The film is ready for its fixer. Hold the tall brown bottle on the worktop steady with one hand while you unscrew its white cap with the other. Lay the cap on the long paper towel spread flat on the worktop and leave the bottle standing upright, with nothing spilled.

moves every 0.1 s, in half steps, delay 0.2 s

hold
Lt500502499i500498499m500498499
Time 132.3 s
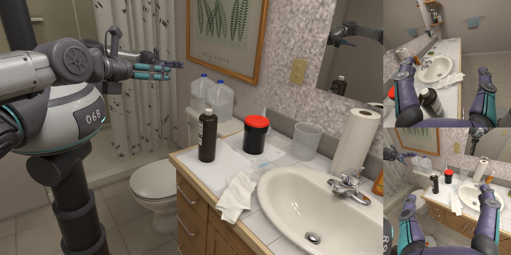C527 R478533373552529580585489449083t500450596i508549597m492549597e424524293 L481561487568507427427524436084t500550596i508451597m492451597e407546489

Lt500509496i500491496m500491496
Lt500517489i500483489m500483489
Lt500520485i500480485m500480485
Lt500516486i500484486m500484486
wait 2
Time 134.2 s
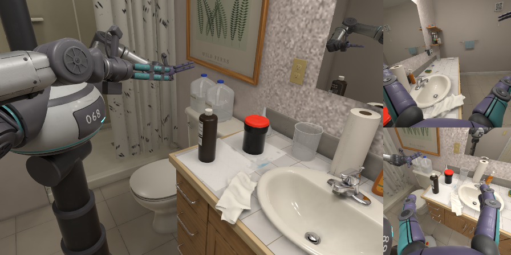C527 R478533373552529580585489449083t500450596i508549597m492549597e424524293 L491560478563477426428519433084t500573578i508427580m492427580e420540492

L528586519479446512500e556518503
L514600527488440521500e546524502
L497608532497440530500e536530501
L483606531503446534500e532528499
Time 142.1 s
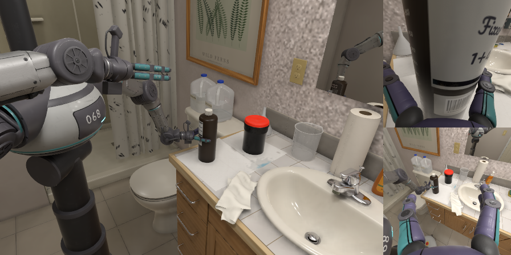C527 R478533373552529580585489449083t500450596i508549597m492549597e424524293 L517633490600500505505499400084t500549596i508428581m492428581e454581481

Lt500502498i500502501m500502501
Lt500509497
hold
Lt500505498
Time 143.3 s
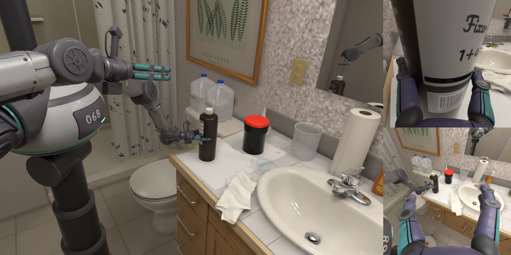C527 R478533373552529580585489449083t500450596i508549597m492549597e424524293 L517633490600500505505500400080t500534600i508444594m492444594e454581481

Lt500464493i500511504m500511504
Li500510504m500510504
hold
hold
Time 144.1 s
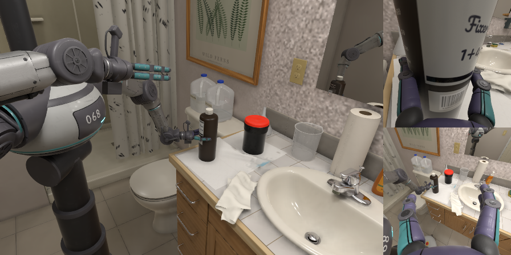C527 R478533373552529580585489449083t500450596i508549597m492549597e424524293 L517633490600500505505500400079t500535600i508445595m492445595e454581481

Lt500481499i500504502m500504502
Lt500501500i500500501m500500501
hold
hold
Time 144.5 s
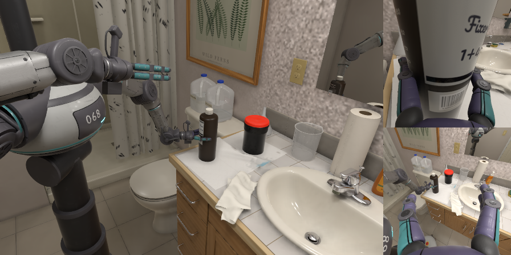C527 R478533373552529580585489449083t500450596i508549597m492549597e424524293 L517633490600500505505500400080t500535600i508444594m492444594e454581481

Lt500500501
Lt500502500i500498499m500498499
Lt500515495i500492495m500492495
Lt500526486i500487491m500487491
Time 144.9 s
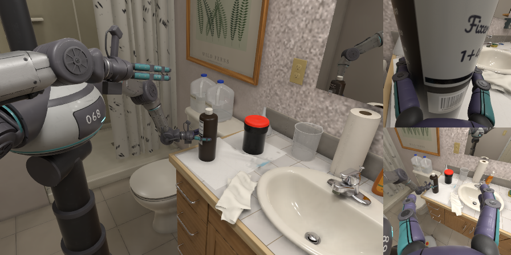C527 R478533373552529580585489449083t500450596i508549597m492549597e424524293 L517633490600500505505500400081t500537601i508445595m492445595e454581481

Lt500526484i500487489m500487489
Lt500520486i500489491m500489491
Li500493493m500493493
Li500494494m500494494
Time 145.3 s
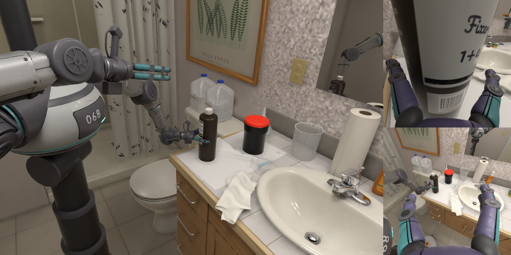C527 R478533373552529580585489449083t500450596i508549597m492549597e424524293 L517633490600500505505499400084t500561589i508434587m492434587e454581481

Lt500502498
Lt500501499
Lt500501499
hold
hold
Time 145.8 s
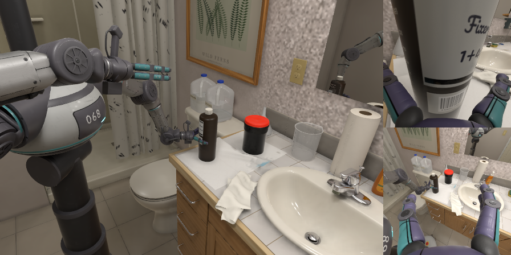C527 R478533373552529580585489449083t500450596i508549597m492549597e424524293 L517633490600500505505499400084t500569582i508427580m492427580e454581481

L502498504t500497503i500503503m500503503
L501500506t500493506i500507506m500507506
L501500508t500490508i500510508m500510508
L501500506i500511508m500511508
L502500504i500511508m500511508
Lt500495503i500510507m500510507
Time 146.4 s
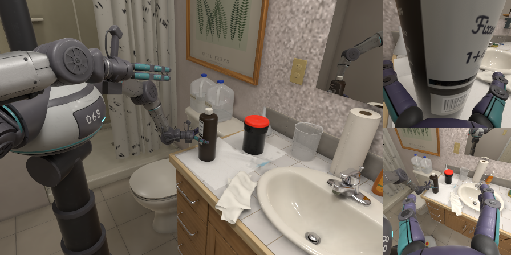C527 R478533373552529580585489449083t500450596i508549597m492549597e424524293 L518633491600500505505499400084t500564587i508433585m492433585e454582480

Lt500495503i500505503m500505503
L500498500t500497502
Lt500490505i500506503m500506503
Lt500500501i500501501m500501501
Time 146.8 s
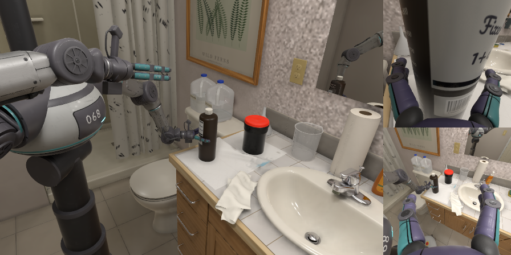C527 R478533373552529580585489449083t500450596i508549597m492549597e424524293 L518633492600500505505500400084t500557592i508444593m492444593e454582480

L500500500t500497501i500503501m500503501
Lt500502499i500500501m500500501
Lt500497501i500504502m500504502
Lt500496502
Lt500495502i500507502m500507502
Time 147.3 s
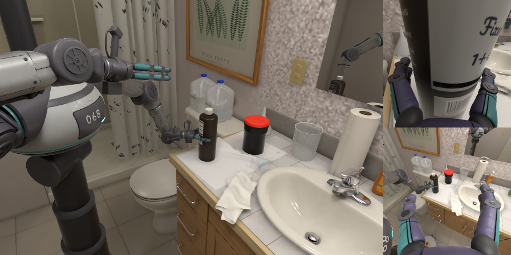C527 R478533373552529580585489449083t500450596i508549597m492549597e424524293 L518633492600500505505499400084t500553594i508447594m492447594e454582480

hold
Li500504500m500504500
Lt500498500i500505500m500505500
Lt500495500i500505500m500505500
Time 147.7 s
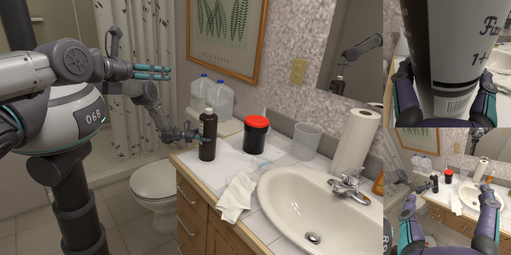C527 R478533373552529580585489449083t500450596i508549597m492549597e424524293 L518633492600500505505499400084t500548596i508453597m492453597e454582480

Li500505500m500505500
Lt500496500i500505500m500505500
Lt500497500i500501500m500500501
Lt500486503i500511502m500512502
Lt500469500i500524501m500525501
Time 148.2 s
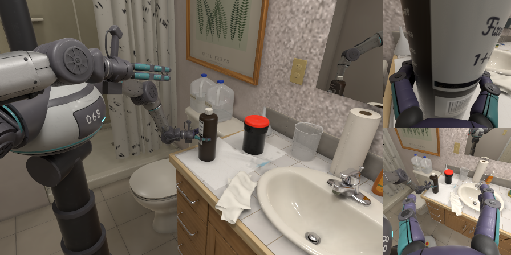C527 R478533373552529580585489449083t500450596i508549597m492549597e424524293 L518633492600500505505499400074t500544596i508459596m492459596e454582480

Lt500457493i500536497m500536496
hold
Lt500457491i500536495m500536495
Lt500458491
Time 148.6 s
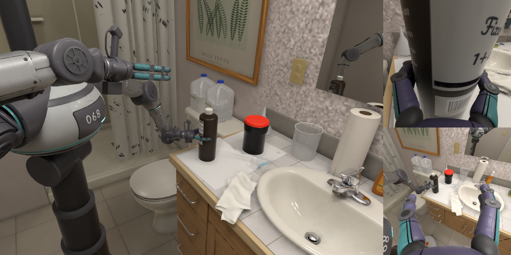C527 R478533373552529580585489449083t500450596i508549597m492549597e424524293 L518633492600500505505499400071t500541597i508460597m492460597e454582480

hold
hold
Rt500496498i500504498m500504498
Rt500488493i500513493m500513493
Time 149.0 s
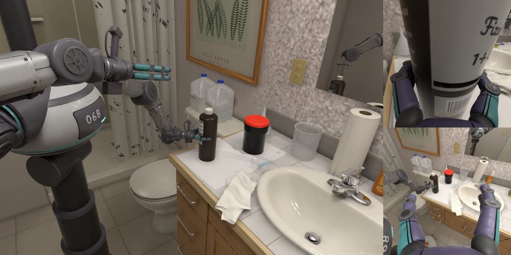C527 R478533373552529580585489449083t500450596i508549597m492549597e424524293 L518633492600500505505499400070t500541596i508460597m492460597e454582480

Rt500481487i500520487m500520487
Rt500481485i500520485m500520485
Rt500486488i500514488m500514488
hold
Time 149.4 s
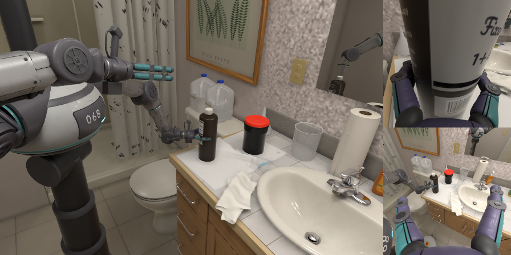C527 R478533373552529580585489449083t500437588i508563589m492563589e424524293 L518633492600500505505499400070t500541596i508460597m492460597e454582480

hold
hold
R510514495502502500500t500501501i500499501m500499501 L500482500
R525530488504502498500t500503503i500498502m500498502 L500464500
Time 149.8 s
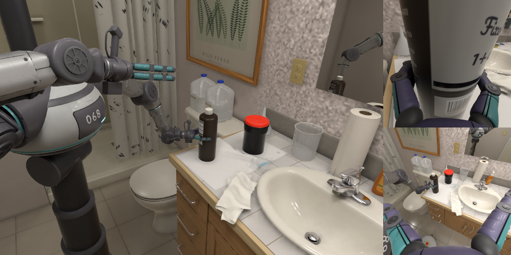C527 R478533373552529580585489449083t500427579i508573580m492573580e424524293 L518633492600500505505499400070t500541596i508460597m492460597e454582480

R540548481508504497500t500510509i500492507m500492507 L500448500
R550564476510504497500t500502502i500498502m500498502 L501440494500502500500
R548578474510504497500t500503503i500496503m500496503e523496510 L502446476500510500500
R542588474510506497500i500496502m500496502e527488516 L506462454500516500500
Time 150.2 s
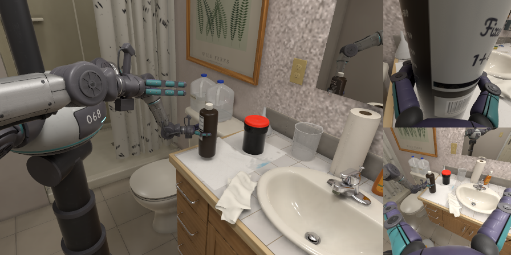C527 R484541371554525580584490447083t500432584i508569584m492569584e426526292 L518626492600500505505499400070t500541596i508460597m492460597e453576484

R531592473510506497500 L508480428500522498500
R522596474510506497500t500501501 L510494411500528498500
R510598477512506497500 L511500401500532500500
R500600480512506497500 L509502400500532500500
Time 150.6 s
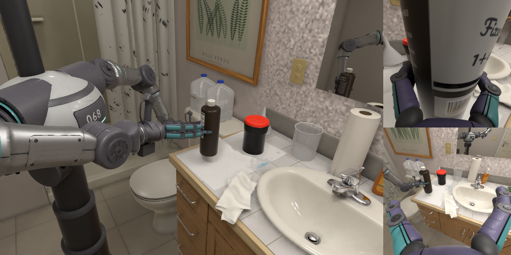C527 R493559366557518580582493443083t500433585i508563588m492563588e432528294 L519619480600500492492499400070t500541596i508460597m492460597e452569487

R489600483510506497500t500497497i500500501m500500501 L507502400500532500500
R479598482510506497500t500504503i500494504m500494504 L503500400500532500500
R471592483512506497500t500499498i500502499m500502499 L499498400500532498500
R467584487514508497500t500501501 L497496399500532498500
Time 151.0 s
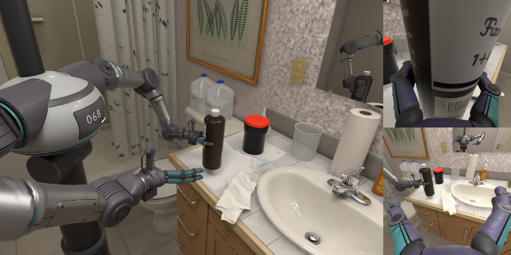C527 R492581362561510579579496439083t500432584i508563588m492563588e439540293 L521621459595500469469499405070t500541596i508460597m492460597e456572485

R471564491512506497500t500501500i500504497m500504497 L495494399500532500500e513516485
R476544494508504497500 L491492401500532500500
R486522497t500502501 L485492402500530500500
L483490400500532500500
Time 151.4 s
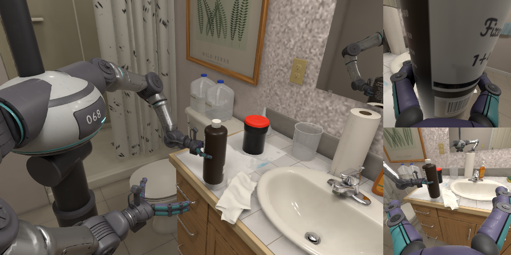C527 R487596359565501576576500435083t500434585i508564587m492564587e442554293 L521620437585500448448499415070t500541596i508460597m492460597e459575481

R498500500 L481488402500532500500
L476486404500532500500
L470484405500532500500
L468482407500532500500
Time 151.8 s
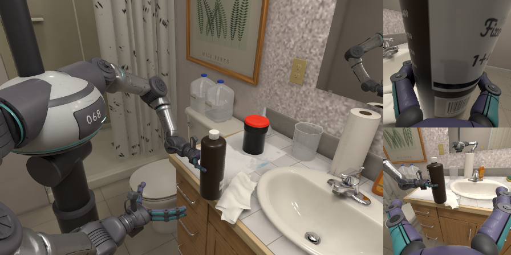C527 R485598359565500576576500435083t500435586i508564587m492564587e442556293 L517619416571500430430500429070t500541596i508460597m492460597e464578477

L464480408500534500500
L462478410500534500500
L461478414500532500500
L465480423500528500500
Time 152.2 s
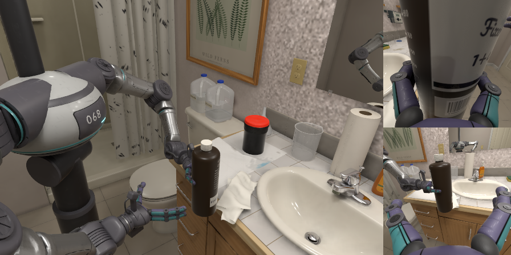C527 R485598359565500576576500435083t500435586i508564587m492564587e442556293 L509616395552500415415500448070t500541596i508460597m492460597e469579471

L471482439500522500500
L480486458500516500500
L488492479
hold
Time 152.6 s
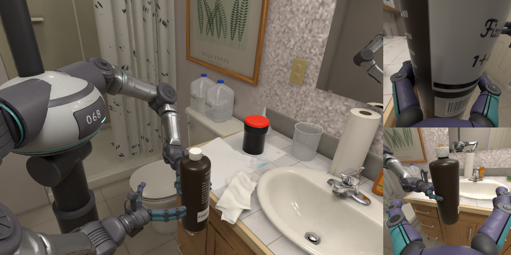C527 R485598359565500576576500435083t500435586i508564587m492564587e442556293 L503612380535500406406500465070t500541596i508460597m492460597e474580464

hold
L500496500
R502500502t500502502i500498501m500498501
R511500517t500503503i500498502m500498502
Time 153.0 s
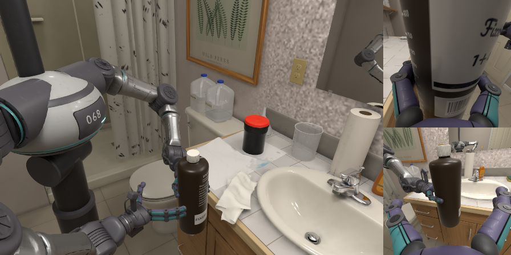C527 R485598359565500576576500435083t500435586i508564587m492564587e442556293 L502612379533500406406500467070t500541596i508460597m492460597e475580463

R525500534t500509507i500493505m500493505
R540500550t500502502i500498502m500498502
R547500560t500504502i500495503m500495503
R545500560t500504503
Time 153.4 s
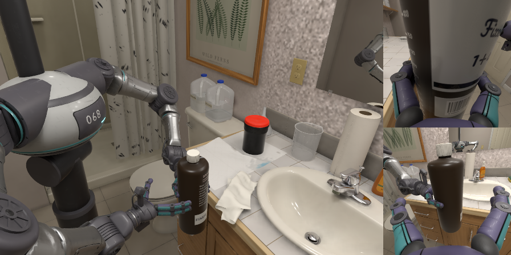C527 R489598364565500576576500435083t500440590i508560590m492560590e445557296 L502612378533500406406500467070t500541596i508460597m492460597e475580463

R539500554t500513507i500491505m500491505
R533498541t500500501i500500501m500500501
R525498530t500501500i500498502m500498502
R513498517i500499501m500499501
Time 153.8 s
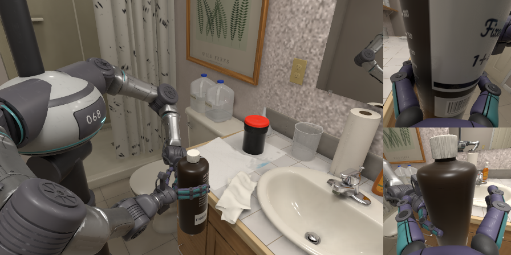C527 R499599376565500576576500435083t500447594i508555593m492555593e455560305 L502612378533500406406500467070t500541596i508460597m492460597e475580463

hold
hold
Rt500502502i500497502m500497502
R500500500t500504503i500494503m500494503
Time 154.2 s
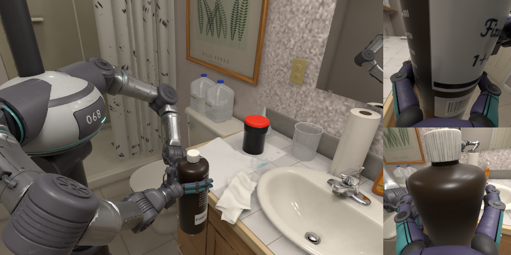C527 R501599379565500576576500435083t500446593i508554594m492554594e458561308 L502612378533500406406500467070t500541596i508460597m492460597e475580463

Ri500493502m500493502
Rt500506501i500492501m500492501
Rt500505500i500495500m500495500
Ri500495500m500495500
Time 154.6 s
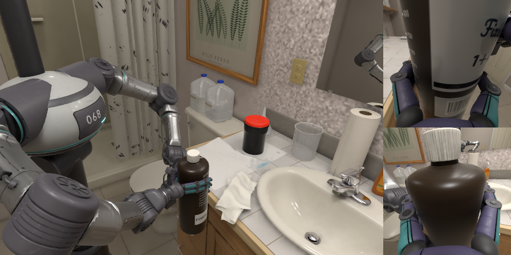C527 R501599379565500576576500435083t500449596i508548597m492548597e458561308 L502612378533500406406500467070t500541596i508460597m492460597e475580463

Rt500502500i500495500m500495500 Lm500535496
Rt500504500i500495500m500495500
Rt500505500i500500501m500500501
Ri500501500m500501500
